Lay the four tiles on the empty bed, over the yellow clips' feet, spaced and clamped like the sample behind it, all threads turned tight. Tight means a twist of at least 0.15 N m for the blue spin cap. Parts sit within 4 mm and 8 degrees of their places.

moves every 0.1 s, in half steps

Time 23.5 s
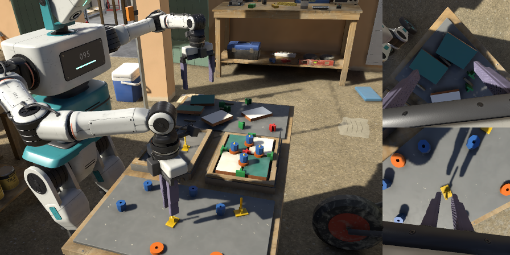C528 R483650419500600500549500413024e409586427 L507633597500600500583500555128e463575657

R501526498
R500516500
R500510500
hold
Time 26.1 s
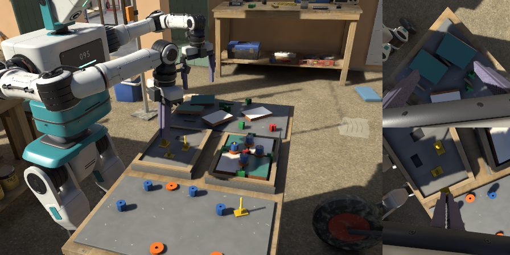C528 R476629484491600498560504420004e421570439 L507633597500600500583500555128e463576657

R487516622500492504500
R488528616500494504500
R489540605500494504500
R492554574
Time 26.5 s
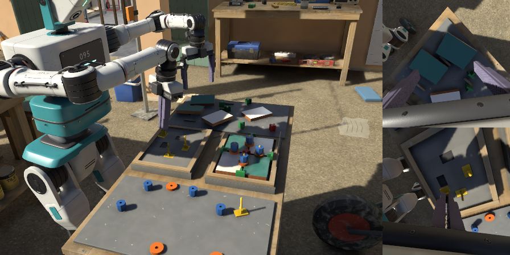C528 R473637508487599496564505423004e431573454 L507633597500600500583500555128e463575657

R496560542502498501500
R499554518
R500540504
R500522500
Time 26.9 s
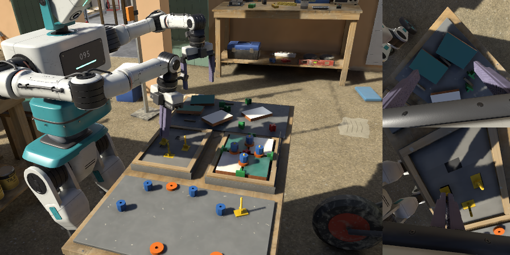C528 R473647512487599497564506423004e433578457 L507633597500600500583500555128e463575657

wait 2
R500500500
hold
R500504500
R501506498498498499500
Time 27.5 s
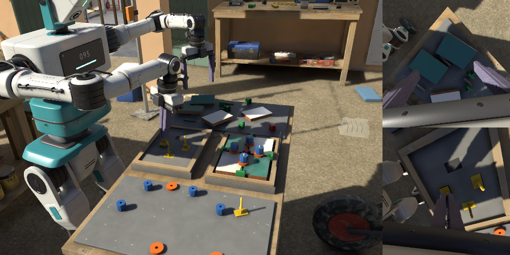C528 R473648512487599496564506423004e433579457 L507633597500600500583500555128e463576657

R501506498
R500504500
R502504501
R502504501501500498500
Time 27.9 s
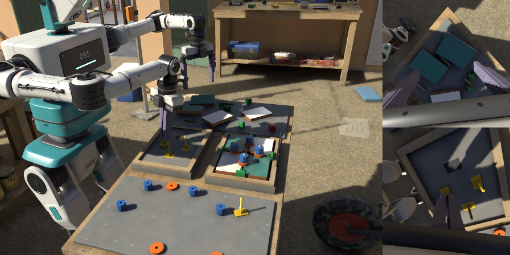C528 R473649512488599496565505424004e433579457 L507633597500600500583500555128e463576657

R500504500502500492500
R497504498504500486500
R495506497505500484500
R495506497504500486500
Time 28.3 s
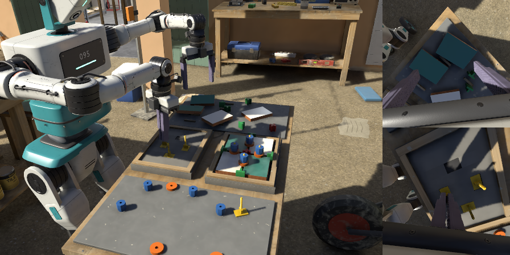C528 R473650511498600499565500424004e430580452 L507633597500600500583500555128e463576657

R497502501502500492500
hold
hold
R500502500500500500514
hold
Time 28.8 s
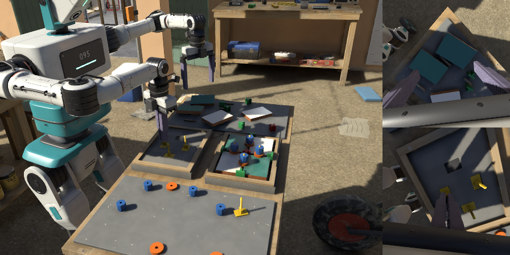C528 R472650511500600499565499424004e429580450 L507633597500600500583500555128e463576657

hold
hold
R500500500
hold
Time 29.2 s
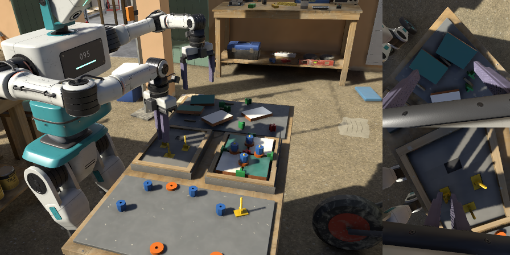C528 R472650511500600499565499424018e429580450 L507633597500600500583500555128e463576657

R500496500
R500478500
R501458498
R505454491501504498500
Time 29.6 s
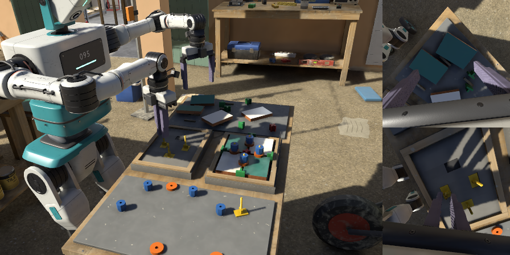C528 R472644511501600499565499424018e429578450 L507633597500600500583500555128e463575657

R515460479504508498506
R534468450506518494500
R553474425508528491500
R563480407507532488500
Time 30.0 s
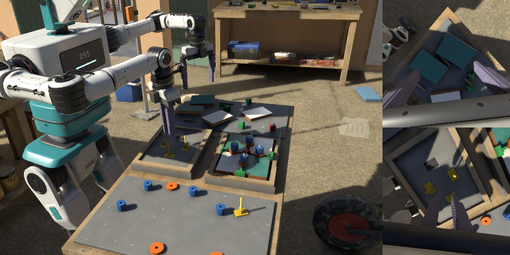C528 R481638498506600503552500414024e425575444 L507633597500600500583500555128e463576657

R567486402508534486500
R569490401507534483500
R568494400505534484500
R568496400505536484500
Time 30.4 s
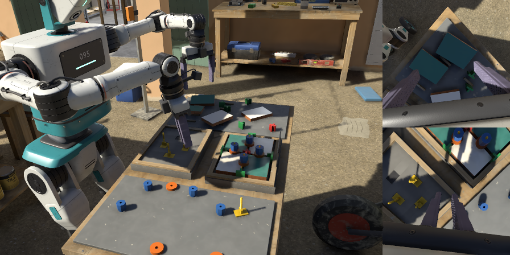C528 R496635477518598505528500404024e419575436 L507633597500600500583500555128e463576657

R569498399503536483500
R570500397501534482500
R569502399501534482500
R567504398499534481500
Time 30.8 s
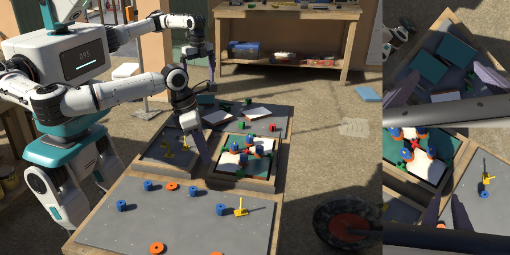C528 R511636454531595501501500400024e417577434 L507633597500600500583500555128e463576657

R568506396499534481500
R567510398497534482500
R564514403496534484500
R555518418496528486500
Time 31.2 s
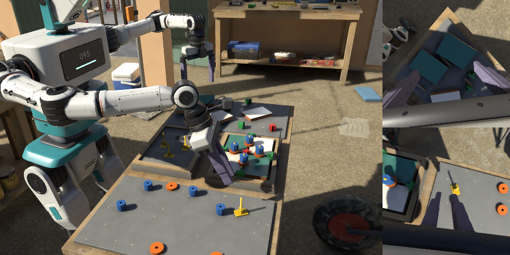C528 R525638432541591490476501403024e421580438 L507633597500600500583500555128e463576657

R544522437495522488500
R528526463496514491500
R514526485
R505516496
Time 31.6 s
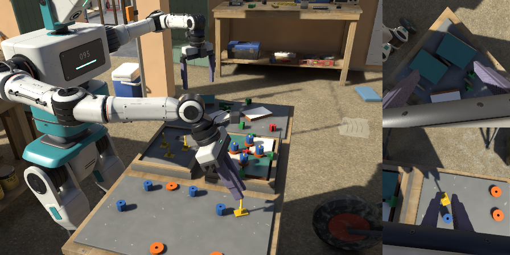C528 R529643425544588486468500405024e425583444 L507633597500600500583500555128e463576657

R502504501
hold
hold
R502522501
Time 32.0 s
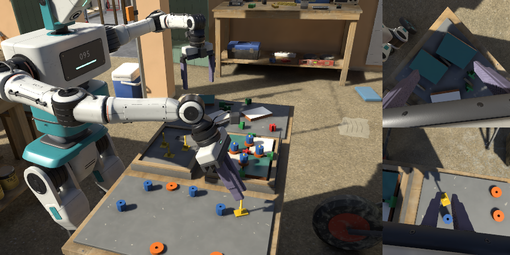C528 R530644425545588485468500405024e425583444 L507633597500600500583500555128e463576657

R502542501500498500500
R502540501
R500524500
R500516500
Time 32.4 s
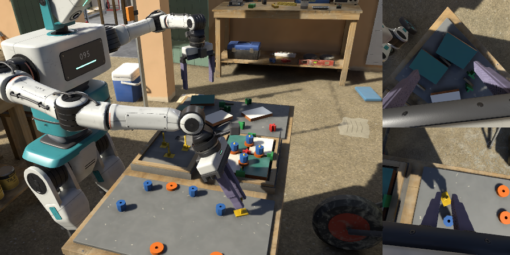C528 R530651425545588486469500405024e425587445 L507633597500600500583500555128e463575657

R500510500
hold
hold
R500500500
R500500500500500500476
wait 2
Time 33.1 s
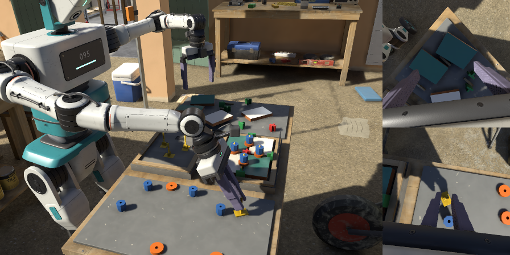C528 R530652425545588486469500405024e425587445 L507633597500600500583500555128e463576657

hold
hold
hold
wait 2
R498474503
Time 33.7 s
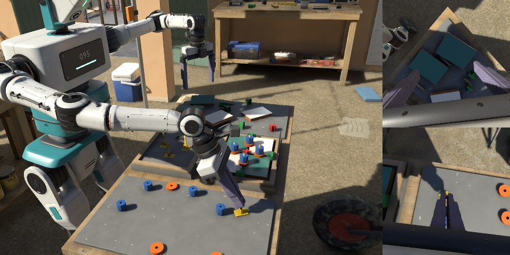C528 R530652425545588486469500405004e425587445 L507633597500600500583500555128e463576657

R495444513500502500500
R484424539501506503500
R471424566502510504500
R460434588502514504500
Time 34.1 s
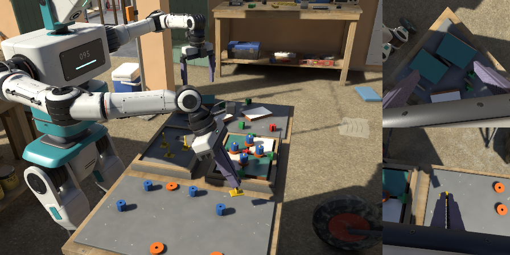C528 R526638433544589484465500406004e422580440 L507633597500600500583500555128e463575657

R453448600502518504500
R452460606504518505500
R452472609504518505500
R450480612505518503500
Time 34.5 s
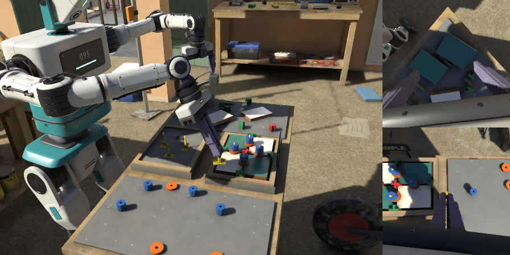C528 R516628455540590480453501412004e421573439 L507633597500600500583500555128e463575657

R449486614505520503500
R448492616505520503500
R450498617504520505500e528482544
R451504615504518505500
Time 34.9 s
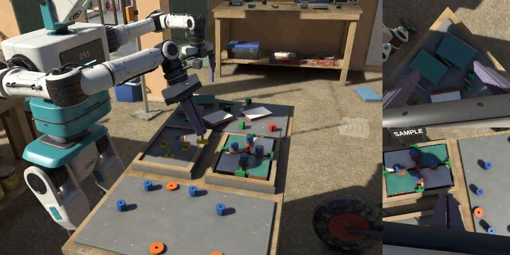C528 R505626480535591478440503420004e426570446 L507633597500600500583500555128e463575657

R449508614505518503500
R449516614505518503500
R451522611505520503500
R454534605503518502500
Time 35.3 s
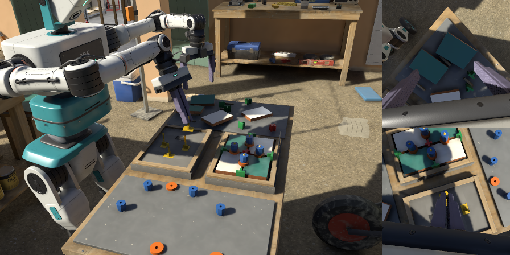C528 R494629505530592476429504429004e433570459 L507633597500600500583500555128e463575657

R458546596504516500500
R470558568504512500500
R481564540
R493556517502502501500
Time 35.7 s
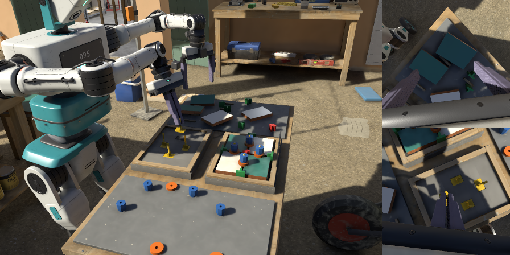C528 R487641521527593475424505436004e437576470 L507633597500600500583500555128e463575657

R499540506
R500522500
hold
hold
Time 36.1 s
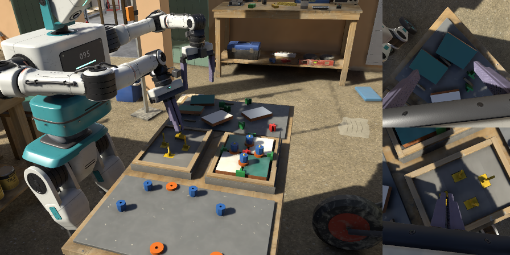C528 R487647521527593475423505436004e437579470 L507633597500600500583500555128e463575657

hold
R500502500
R501506498
R501506498
